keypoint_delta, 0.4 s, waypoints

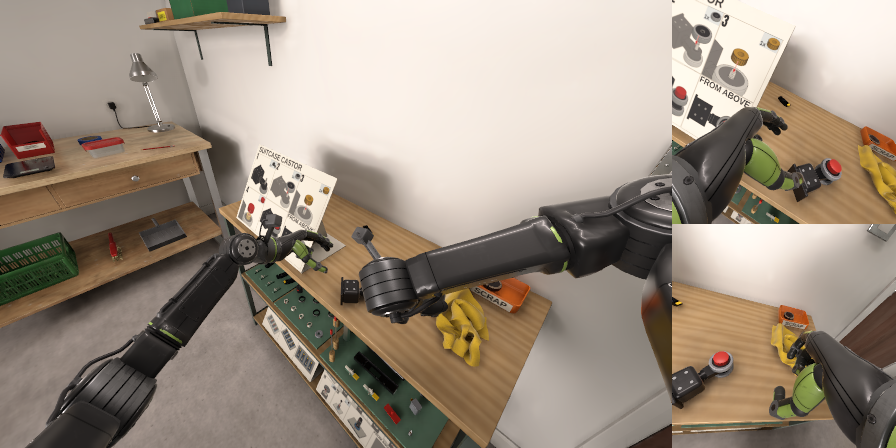R 146 438 355, -6 95 31, 91 -7 40, 30, tips 16 16 107, 16 78 107, 6 44 74, -10 40 66, -21 39 60. L -28 459 519, 82 57 -7, -9 1 -100, 72, tips 15 -3 124, 24 -91 126, 7 -90 125, -10 -40 66, -22 -39 59. Base. Camera 573, 0 57 82, 100 0 0

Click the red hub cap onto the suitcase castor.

R500500500505500502497501498t500499500i500500500m500500500r500500500l500500500 L492495505500501504499501495t500500500i500500499m500499500r500500500l500500500 B500500500
